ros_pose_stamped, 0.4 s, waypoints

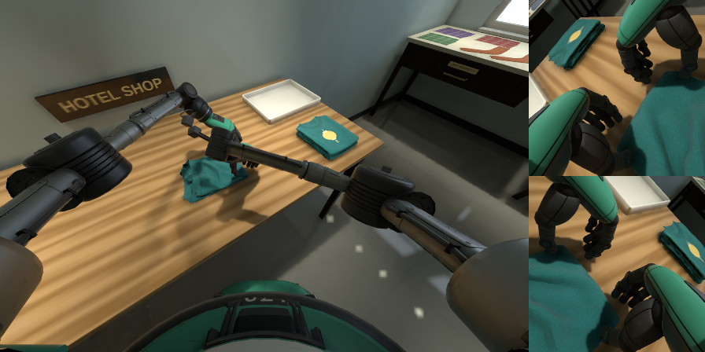R 508 82 847, -1 10 -99, 86 -51 -6, 42, tips 15 18 124, 21 75 125, 4 75 126, -13 76 122, -28 77 110. L 605 143 846, -9 4 -100, -12 99 5, 41, tips 15 -19 124, 21 -75 125, 4 -75 125, -13 -76 122, -27 -78 109. Base. Head 0 48. Camera 117 0 1322, 60 0 -80, 0 -100 0
right_pose: {position: {x: 0.5081, y: 0.0816, z: 0.8469}, orientation: {x: -0.868, y: -0.494, z: -0.023, w: 0.047}}
right_gripper: {position: 0.0417}
right_thumb: {thumb_x: 0.0149, thumb_y: 0.0185, thumb_z: 0.1244}
right_index: {index_x: 0.0210, index_y: 0.0751, index_z: 0.1254}
right_middle: {middle_x: 0.0036, middle_y: 0.0753, middle_z: 0.1256}
right_ring: {ring_x: -0.0125, ring_y: 0.0756, ring_z: 0.1218}
right_little: {little_x: -0.0276, little_y: 0.0775, little_z: 0.1096}
left_pose: {position: {x: 0.6051, y: 0.1426, z: 0.8464}, orientation: {x: 0.060, y: -0.997, z: -0.020, w: 0.043}}
left_gripper: {position: 0.0414}
left_thumb: {thumb_x: 0.0152, thumb_y: -0.0186, thumb_z: 0.1245}
left_index: {index_x: 0.0210, index_y: -0.0750, index_z: 0.1254}
left_middle: {middle_x: 0.0039, middle_y: -0.0750, middle_z: 0.1255}
left_ring: {ring_x: -0.0129, ring_y: -0.0762, ring_z: 0.1218}
left_little: {little_x: -0.0274, little_y: -0.0776, little_z: 0.1094}
base: {forward: 0.0000, left: 0.0000, turn_left: 0.000}
head: {pan: 0.001, tilt: 0.839}

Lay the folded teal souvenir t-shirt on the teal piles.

right_pose: {position: {x: 0.5106, y: 0.0819, z: 0.8259}, orientation: {x: -0.868, y: -0.494, z: -0.023, w: 0.047}}
right_thumb: {thumb_x: 0.0150, thumb_y: 0.0182, thumb_z: 0.1244}
right_index: {index_x: 0.0209, index_y: 0.0746, index_z: 0.1253}
right_middle: {middle_x: 0.0037, middle_y: 0.0745, middle_z: 0.1255}
right_ring: {ring_x: -0.0125, ring_y: 0.0752, ring_z: 0.1217}
right_little: {little_x: -0.0275, little_y: 0.0769, little_z: 0.1095}
left_pose: {position: {x: 0.6044, y: 0.1421, z: 0.8249}, orientation: {x: 0.060, y: -0.997, z: -0.020, w: 0.043}}
left_gripper: {position: 0.0417}
left_thumb: {thumb_x: 0.0151, thumb_y: -0.0184, thumb_z: 0.1245}
left_index: {index_x: 0.0210, index_y: -0.0744, index_z: 0.1253}
left_middle: {middle_x: 0.0039, middle_y: -0.0744, middle_z: 0.1254}
left_ring: {ring_x: -0.0129, ring_y: -0.0763, ring_z: 0.1218}
left_little: {little_x: -0.0274, little_y: -0.0775, little_z: 0.1094}
base: {forward: -0.0001, left: 0.0001, turn_left: 0.000}
